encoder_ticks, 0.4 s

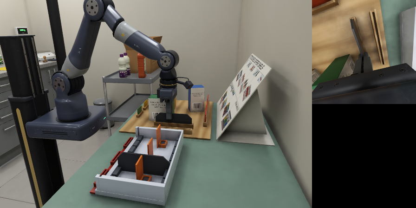R joints 8 39 81 0 60 -5, 540 -72 917, 0 -1 -100, -6 -100 1, 3. Torso joints 480. Base. Camera 667 -911 1254, -20 93 -32, 98 20 -3
2144,2496,2966,2043,2727,1990,3,480,0,0,2048

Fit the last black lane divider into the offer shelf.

2147,2453,2936,2044,2799,1987,0,480,0,0,2048
